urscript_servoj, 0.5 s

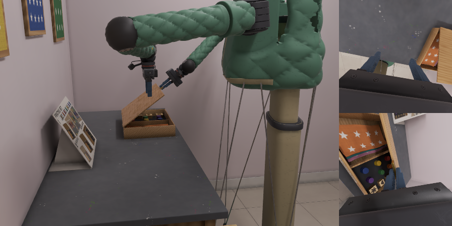R joints 50 94 -95 136 -15 -32 2, 521 -442 261, 78 19 -59, 57 14 81, 6. L joints 84 34 -102 128 -104 81 -71, 536 17 313, 0 0 -100, 24 -97 0, 79. Torso joints 896. Base. Camera 280 1697 635, 9 -97 -24, -100 -9 -1
servoj([0.8794, 1.6417, -1.6575, 2.3735, -0.2595, -0.5533, 0.0425]) # right
rq_move(241) # right
servoj([1.4661, 0.5927, -1.7758, 2.2258, -1.8093, 1.4102, -1.2340]) # left
rq_move(72) # left
set_torso([0.896])
set_base([0.000, 0.000, 0.0000])

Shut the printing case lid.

servoj([0.7956, 1.5893, -1.8078, 2.2864, -0.9700, -0.6998, 0.5839]) # right
rq_move(239) # right
set_base([0.000, 0.000, 0.0003])
